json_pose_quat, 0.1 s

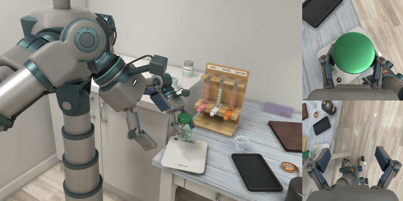R 350 -369 421, 62 15 -77, -13 -95 -29, 96. L 407 106 136, 54 -48 -69, -67 -74 -1, 63. Base. Camera 395 -822 698, -13 89 -43, 99 16 4
{"right": {"position": [0.350, -0.369, 0.421], "rotation": [0.116, -0.934, 0.108, -0.320], "gripper": 0.096}, "left": {"position": [0.407, 0.106, 0.136], "rotation": [0.135, 0.857, -0.334, 0.368], "gripper": 0.063}, "base": [0.000, 0.000, 0.000]}

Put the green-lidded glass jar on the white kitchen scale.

{"right": {"position": [0.350, -0.368, 0.421], "rotation": [0.115, -0.934, 0.108, -0.320]}, "left": {"position": [0.408, 0.067, 0.110], "rotation": [0.148, 0.845, -0.360, 0.367], "gripper": 0.054}}
